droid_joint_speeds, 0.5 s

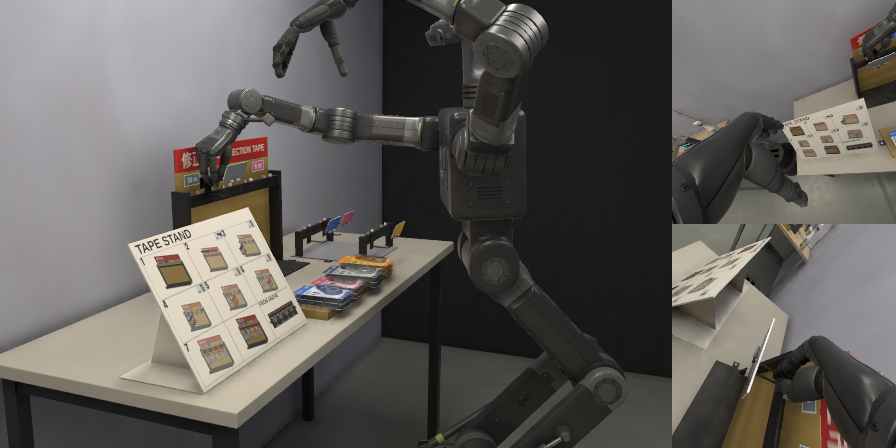R joints 95 15 -75 56 87 -67 -21, 651 -36 302, 13 -9 -99, 53 85 -1, 0, tips 15 43 123, 23 50 125, 6 49 124, -10 43 56, -22 42 51. L joints 8 127 32 94 121 -83 22, 371 365 567, 0 0 -100, -100 0 0, 96, tips 15 12 123, 21 -106 124, 4 -106 125, -13 -107 122, -28 -104 102. Torso joints 288. Base. Camera 264 1736 542, 5 -98 -19, -100 -4 -1

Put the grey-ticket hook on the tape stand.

[0.00, -0.02, 0.00, -0.03, 0.00, 0.00, -0.02, 1.00, 0.000, 0.000, 0.000, 0.000, 0.000, 0.000, 0.000, 0.000, 0.000, 0.000, 0.000, 0.000, 0.000, 0.000, 0.000, 0.00, 0.00, 0.00, 0.00, 0.00, 0.00, 0.00, 0.00, 0.000, 0.000, 0.000, 0.000, 0.000, 0.000, 0.000, 0.000, 0.000, 0.000, 0.000, 0.000, 0.000, 0.000, 0.000, 0.000, 0.000, 0.000, 0.000]
